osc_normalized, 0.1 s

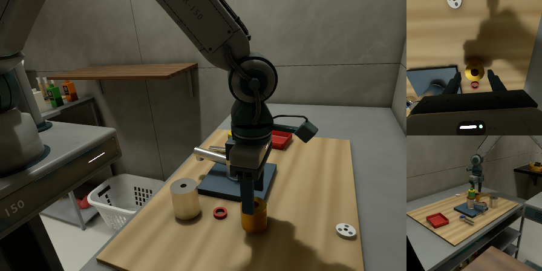R 564 142 82, -1 0 -100, 2 -100 0, 62. Base. Camera 681 -249 392, -43 81 -40, 90 43 -10

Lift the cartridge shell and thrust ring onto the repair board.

[-0.027, 0.046, 0.119, 0.000, 0.000, 0.000, -0.13, 0.000, 0.000, 0.000]
